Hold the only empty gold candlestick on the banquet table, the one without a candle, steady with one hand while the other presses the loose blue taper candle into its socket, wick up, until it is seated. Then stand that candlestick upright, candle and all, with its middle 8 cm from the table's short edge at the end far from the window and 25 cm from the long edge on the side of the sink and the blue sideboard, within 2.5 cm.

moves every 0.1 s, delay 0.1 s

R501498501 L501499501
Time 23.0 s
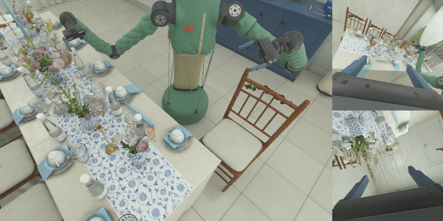C552 R379644477549527417587486546110e386730590 L588628424406526477469467589110e715694499

L501498501
R501499501 L501496501
Re503498501 L502493501e498496499
Re505496502 L502491501e498492500
Re507494503 L502488502e499489500
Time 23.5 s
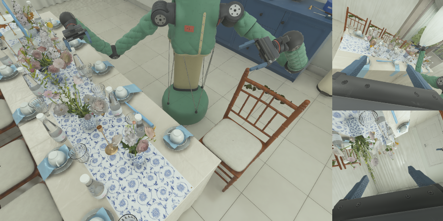C552 R379644477549527417587486546110e386729590 L588627424406526477469467589110e715693498

Re508495503 L501487502e498489498
Re508493503 L501483501e498486498
R501499501e510492504 L501481501e498484498
Re511492504 L501479501e498482498
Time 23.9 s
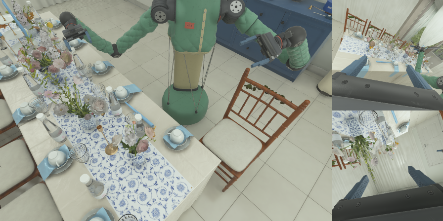C552 R379644477549527417587486546110e389727591 L588622424406526477469467589110e715687499

Re512491504 L501478501e498481498
Re512490505 L501477501e498479498
Re512489505 L502477501e498479498
Re512489505 L502476501e498480498
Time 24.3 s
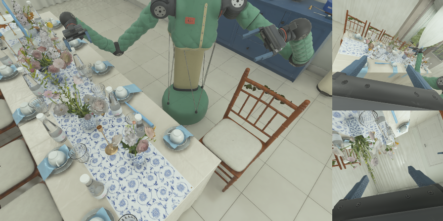C552 R379644477549527417587486547110e395724593 L588613424406526477469467589110e715679499

Re512488505 L501476501e498479498
Re512488505 L501477502e498479498
Re512488504 L501478502e498480499
Re511488504 L501479501e498481499
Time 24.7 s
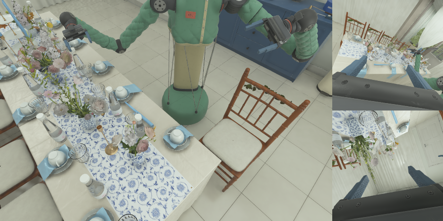C552 R379644477549527417587486547110e400719596 L588603424406526477469467589110e715669498

Re510488503 L501480501e498482499
Re509490503 L502482501e498485499
Re507490502 L502484501e498487498
R501498501e506492501 L501486501e498489498
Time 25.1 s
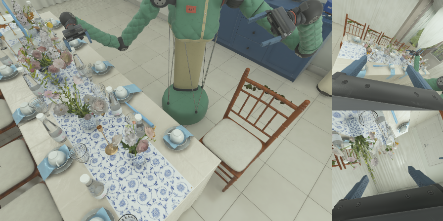C552 R379644477549527417587486547110e406714598 L588595424406526477469467589110e715660499

R501497501e504493500 L501488501e498491498
Re502494500 L501491502e498494498
L501495502e498497498
hold
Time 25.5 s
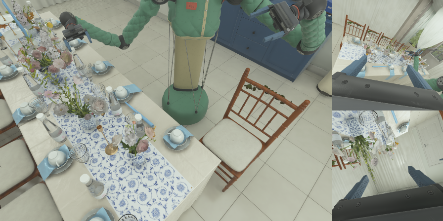C552 R379644477549527417587486547110e408712599 L588591424406526477469467589110e715657499

hold
hold
hold
R503498499
R506498494500499501500
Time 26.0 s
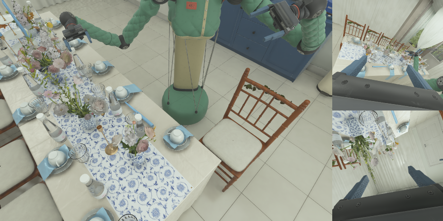C552 R379644477549527417587486547110e408712599 L588591424406526477469467589110e715656499

R511498487501498501500 L502498501
R515499481502498501500
R521499474502497501500
R525500470502496502500
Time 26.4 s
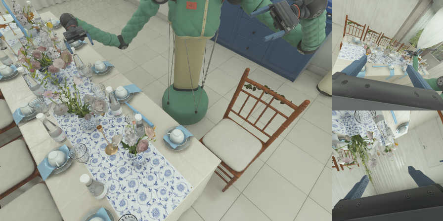C552 R384644470550530419586486548110e406711597 L589591424406526477469467589110e715656499

R530500466503496502500
R535501463504495503500
R539503462504495504500
R544505460504494504500
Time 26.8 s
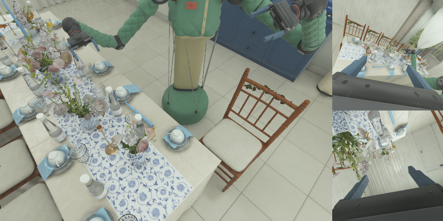C552 R397645455555535424583487554110e400707590 L588591424406526477469467589110e715656499

R546508462504494504500
R550510463505494505500
R552512465505495506500e479479473
R551515470505495507500e479477475
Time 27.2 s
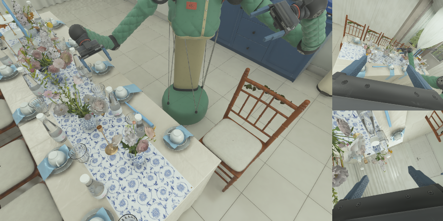C552 R416650439558544432579488560110e392701579 L589591424406526477469467589110e715656499

R552519474505495508500e479476475
R550522479505495508500e481476475
R547524483505495507500e481475477
R544527487505495507500e482474478
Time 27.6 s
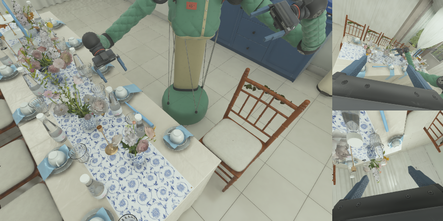C552 R437659428557555439576492565110e384691570 L589591424406526477469467589110e715656499

R539529493505496508500e484475481
R534529497504496508500e486476482
R530530500504497507500e486476484
R525531503504497507500e488478485
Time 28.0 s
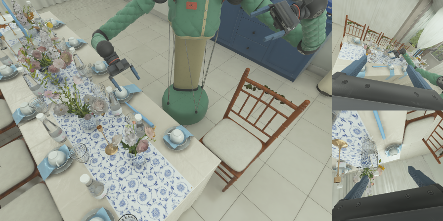C552 R453671425554565447573496569110e377680564 L589591424406526477469467589110e715656499

R520528505504498507500e490480487
R516526506503498506500e491482489
R513524508503498505500e493485490
R510521508503498504500e494488492
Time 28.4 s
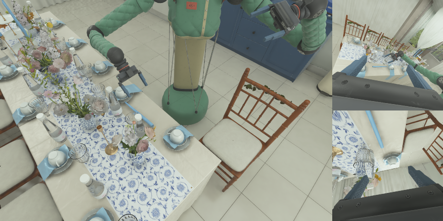C552 R460683426549572452571499571110e372671560 L589591424406526477469467589110e715656499

R507517508502499504500e496491493
R505514507501499503500e498494494
R503509505501499502500e499497495
R502505503e501499495
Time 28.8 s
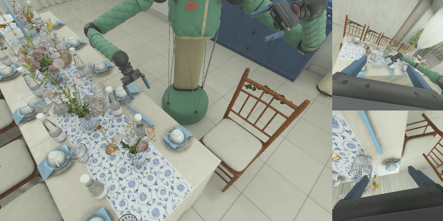C552 R463691429546576455569500572110e368664559 L589591424406526477469467589110e715656499

R501501502
hold
hold
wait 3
R501497502
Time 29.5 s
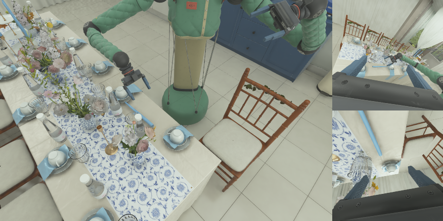C552 R463692429546576455569500572110e368664559 L589591424406526477469467589110e715656499

hold
hold
hold
R498505499500500500489
R494513497500500500462
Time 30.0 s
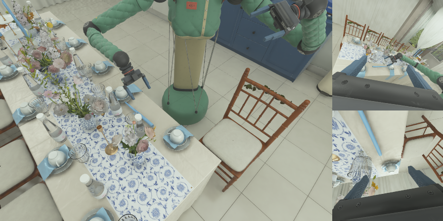C552 R464692429546576455569500572110e368663559 L589591424406526477469467589110e715656499

R489526493
R486535490500500501466
R487543489
R491544489500500500493
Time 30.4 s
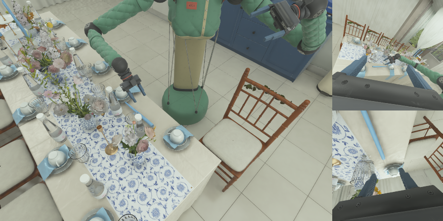C552 R460702426546577456569500572052e370667559 L589591424406526477469467589110e715656499

R497546491
R502544492
R505540494
R506536495500501501497
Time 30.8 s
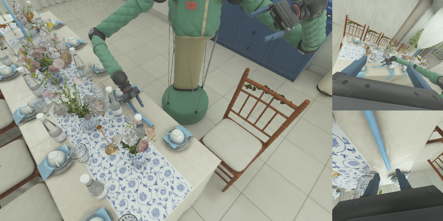C552 R458723421547577456569500572045e376678559 L589591424406526477469467589110e715656499

R504528497
R504522499
R501514500
R501507500
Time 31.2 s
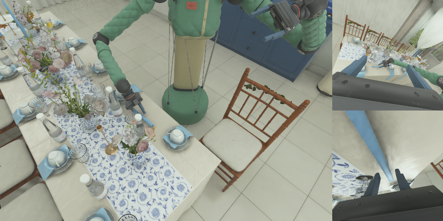C552 R460734420546577456570500572042e379682558 L589591424406526477469467589110e715656499

hold
hold
R500499501500500500460
R500499501500500500460
R500499501500500500460
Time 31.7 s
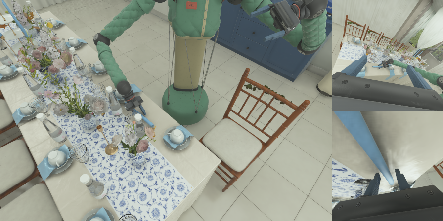C552 R460736420546577456570500572042e380683558 L589591424406526477469467589110e715656499

hold
R500498501500500500481
hold
hold
hold
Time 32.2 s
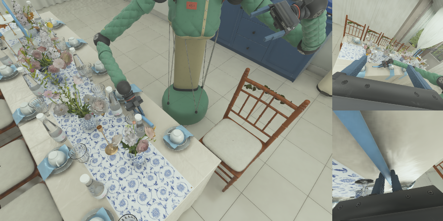C552 R460736420546577456570500572018e380683558 L589591424406526477469467589110e715656499

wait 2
R502498499
R504497497
R507495494
R509492493 L499499501
R510486494500501499500 L494502499
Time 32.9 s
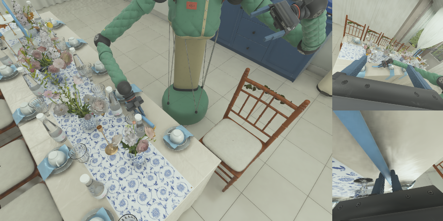C552 R462735418546577456570500572018e382685555 L589591424406526477469467589110e715656499

R510477497501503498500 L486506497500499500494
R512468505504508496500 L474511494499498499500
R516461512507513493500 L463515491499498498490
R521457518509519491500 L455518488499498498500
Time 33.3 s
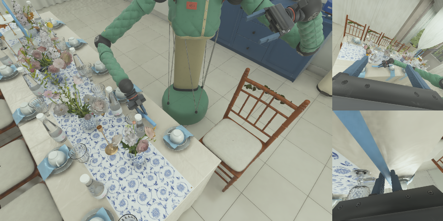C552 R466727417546577455573496568018e382685554 L583594422406526476468467589104e712657496

R524456522511523489500 L454520487499497498495
R526453524512525488500 L452522486499497498500
R526453524513525487500e514518495 L453521486499497498495
R522455520513525487500 L453521487499497498500
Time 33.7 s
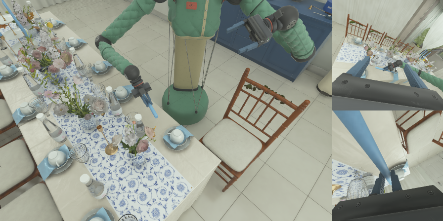C552 R475709426543577453588476540018e383687555 L563603416408529473464469588095e701661484

R518456515513526486500 L452522486499497498496
R506458503512526487500 L452521486499497498500
R495460492512526486500 L452521486499497498495
R486463482512526486500 L453521486499497498500
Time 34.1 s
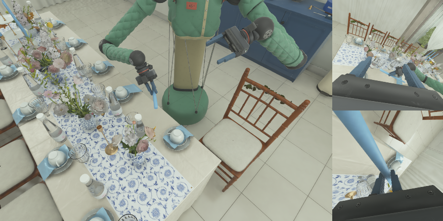C552 R481692431540578452589455500018e389693552 L543612410410531469460471587086e686665473

R481464477511527486500 L453522486499497498495
R478464475511527486500 L453521487499497499500
R478463474511527486500 L452521487499497499496
R478463474511527486500 L453521487499497498500
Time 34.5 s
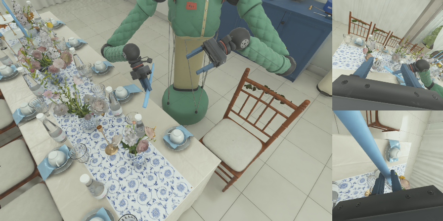C552 R474677422537579451571442460018e394696542 L523621403412533465456473586076e669670465

R479464475511527487500 L454520486499497498495
R477465474511528486500 L453521487499497498500
R477470473510527486500 L454520487499497498495
R475474471510527486500 L454520487499496498500
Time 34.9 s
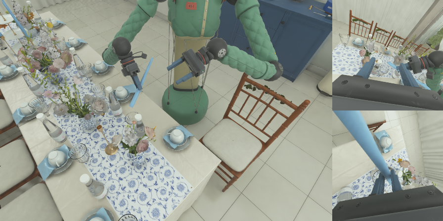C552 R464663411534580450536440428018e399695527 L502631397415535461452476584067e650674459

R474477469510527486500e518496465 L454520487499497498496
R473478468509527486500e519496465 L454520486499497499500
R472479467509527486500e515491467 L454521486499497499495
R472480467509527486500e500479473 L454521487499497498500
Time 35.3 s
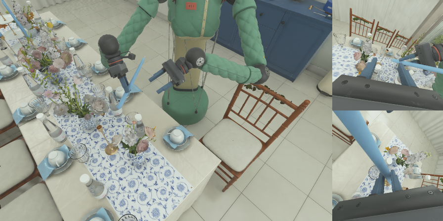C552 R451653395531581449487451414018e407692511 L480641389418537457447478582053e627678456

R471480468508528487500e498476475 L454520487499497498496
R470482467508528486500 L454521487499496498500
R471486466508528485500 L456523488498496498497
R471492465508528486500 L460525489498495496500
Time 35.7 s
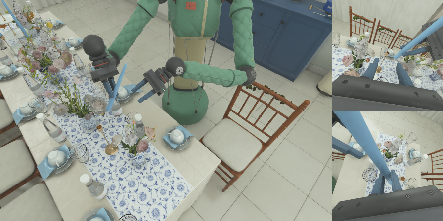C552 R440647383527581449451466420018e407686503 L462649384420538453444481580049e613678455

R471497464508528486500 L464526490498493495497
R472500467507526487500 L467527492498491495500e457501505
R475501470506524488500 L469529493497491494500e457502507
R481500478505518491500 L470528493497491494500e456501509
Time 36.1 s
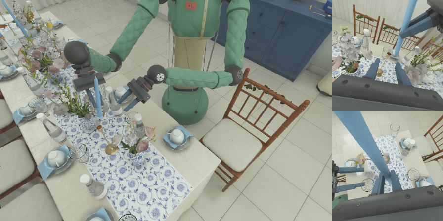C552 R428646368525582449418489443018e413681493 L446661379427542446436486575043e596679457

R488499485503513494500 L469529495497491494496e457496508
R494498494 L472526496498492495500e471472490
L475523496498493495500e482446474
R501498501500500500500 L484516494498494496500e486445474
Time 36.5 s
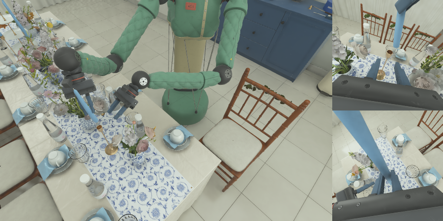C552 R421647361523583449408500460018e416679488 L432674377438546436426495567039e582676458

L490512496499496497500e483461485
L495506499500498498500e486479494
hold
L501499501
